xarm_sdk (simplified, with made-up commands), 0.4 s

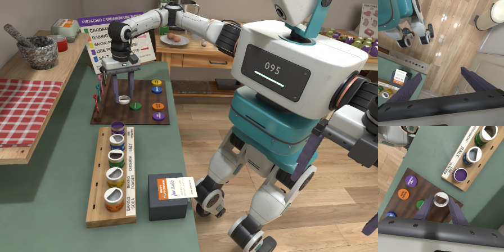R 368 -460 139, 0 0 -100, 99 -12 0, 48. L 348 301 331, 0 0 -100, 0 100 0, 128. Base. Camera 757 314 684, -56 -56 -62, -76 64 11
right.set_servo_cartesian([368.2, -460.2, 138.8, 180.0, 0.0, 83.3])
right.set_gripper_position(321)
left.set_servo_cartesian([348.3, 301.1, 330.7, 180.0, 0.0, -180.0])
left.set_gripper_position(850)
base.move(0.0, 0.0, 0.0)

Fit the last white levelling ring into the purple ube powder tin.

right.set_servo_cartesian([426.3, -396.5, 147.8, 179.7, -0.3, 83.4])
right.set_gripper_position(255)
left.set_servo_cartesian([348.4, 301.2, 330.7, 180.0, 0.0, -179.9])
